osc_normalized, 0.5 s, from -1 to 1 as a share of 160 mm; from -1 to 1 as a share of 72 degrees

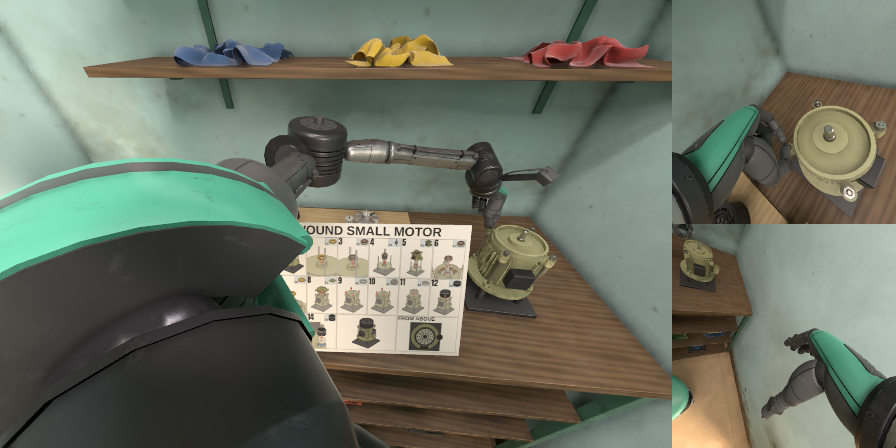R 259 -376 481, 0 0 -100, 99 14 0, 96, tips 15 -12 123, 21 106 124, 4 106 125, -13 107 122, -28 104 102. L 643 255 187, 3 -24 -97, -96 -28 4, 0, tips 18 -36 106, 19 -56 108, 6 -45 63, -10 -43 56, -22 -42 51. Base. Head 57 39. Camera 50 72 584, 42 65 -63, 84 -55 -1

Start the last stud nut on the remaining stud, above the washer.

[0.000, 0.000, 0.000, 0.000, 0.000, 0.000, -1.00, 0.000, 0.000, 0.000, 0.000, 0.000, 0.000, 0.000, 0.000, 0.000, 0.000, 0.000, 0.000, 0.000, 0.000, 0.000, -0.001, -0.005, -0.026, 0.000, 0.000, 0.000, 1.00, 0.012, -0.002, -0.003, 0.000, 0.000, 0.000, 0.000, 0.000, 0.000, 0.000, 0.000, 0.000, 0.000, 0.000, 0.000, 0.000, 0.000, 0.000, 0.000, 0.000]
